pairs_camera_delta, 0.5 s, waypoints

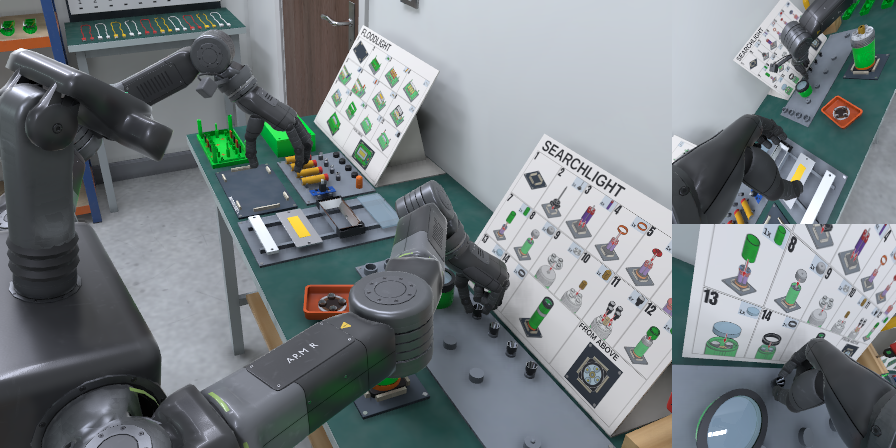R 244 142 1103, 0 85 53, 99 8 -13, 4, tips 15 33 124, 16 60 125, 7 44 68, -10 40 60, -21 40 54. L -109 -112 1177, 0 85 53, -99 -8 13, 67, tips 15 -6 124, 21 -88 126, 4 -88 126, -13 -88 122, -28 -90 109. Base. Camera 1533, 0 -85 -53

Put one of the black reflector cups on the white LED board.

R: position x=+0 y=-11 z=-6 grip=-4 thumb thumb_x=+1 thumb_y=+5 thumb_z=-2 index index_x=+1 index_y=-6 index_z=-2 middle middle_x=+0 middle_y=+1 middle_z=-2 ring ring_x=+0 ring_y=+1 ring_z=-1 little little_x=+0 little_y=+1 little_z=-1 | L: position x=+0 y=+0 z=+0 grip=-1 thumb thumb_x=+0 thumb_y=+0 thumb_z=+0 middle middle_x=+0 middle_y=-1 middle_z=+0 ring ring_x=+0 ring_y=+0 ring_z=+0 little little_x=+0 little_y=+0 little_z=+0 | base forward=+0 left=+0 turn_left=+0.0
